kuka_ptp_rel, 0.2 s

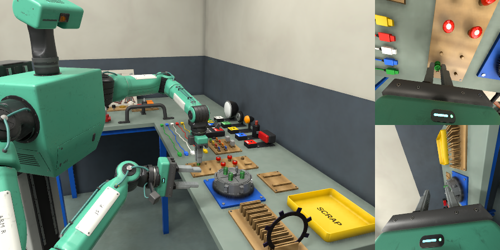R joints 34 31 -63 130 -15 -56 146, 534 5 147, 85 50 -16, -14 -8 -99, 40. L joints 78 71 -93 121 79 -80 82, 464 355 36, 0 0 -100, 52 -86 0, 17. Torso joints 638. Base. Camera 714 -750 585, -25 91 -33, 97 26 0

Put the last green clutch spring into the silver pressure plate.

R: PTP_REL {A1 -0.31, A2 0.06, A3 -0.06, A4 -0.15, A5 -0.39, A6 0.32, A7 0.14}
L: PTP_REL {A1 1.62, A2 0.44, A3 0.78, A4 0.73, A5 1.60, A6 -1.74, A7 -0.04}
L: GRIP(10.5)
SET_torso({t1 2.6})
